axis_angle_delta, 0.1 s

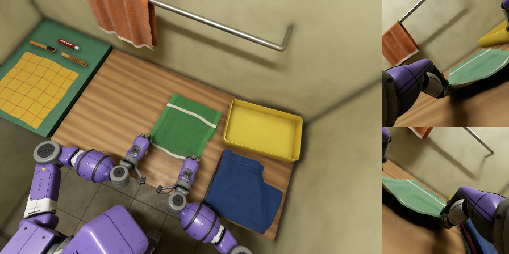R 571 -135 64, 53 1 -85, 85 0 53, 0, tips 15 41 124, 22 49 125, 4 48 126, -12 47 122. L 573 70 60, 53 1 -85, -85 -1 -53, 0, tips 15 -38 125, 22 -50 126, 5 -51 126, -12 -47 122. Base. Camera 399 -158 987, 32 9 -94, 40 -92 5

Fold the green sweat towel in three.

right position: -1.0 0.0 -1.3; rotation: -0.18 0.98 0.00 1.0; thumb: 0.6 3.6 -2.1; index: -0.4 -2.3 -1.2; middle: 0.1 -1.2 -0.7; ring: 0.0 0.0 0.0
left position: -0.9 0.0 -1.1; rotation: 0.28 0.96 -0.03 1.1; gripper: 0.0; thumb: 0.6 -4.1 -2.3; index: -0.4 2.5 -1.3; middle: 0.0 1.4 -0.7; ring: 0.0 0.0 0.0
base: 0.0 0.0 0.0
